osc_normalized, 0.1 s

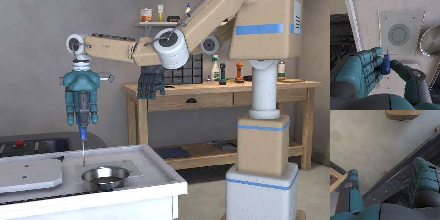R 661 -241 187, 0 0 -100, 0 100 0, 156, tips 0 -96 181, 43 93 184, 14 93 184, -14 93 184, -43 93 184. L 536 503 179, 6 -5 -100, -70 71 -7, 19, tips 0 27 180, 43 -18 183, 14 -18 183, -14 -18 183, -43 -18 183. Camera -326 1503 415, 46 -87 -16, -88 -47 -2

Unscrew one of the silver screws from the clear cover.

[0.000, 0.000, 0.000, 0.000, 0.000, 0.000, -1.00, 0.000, 0.000, 0.000, 0.000, 0.000, 0.000, 0.000, 0.000, 0.000, 0.000, 0.000, 0.000, 0.000, 0.000, 0.000, -0.012, 0.005, -0.006, -0.005, -0.002, -0.333, 0.94, 0.000, 0.000, 0.000, 0.000, 0.000, 0.000, 0.000, 0.000, 0.000, 0.000, 0.000, 0.000, 0.000, 0.000, 0.000]
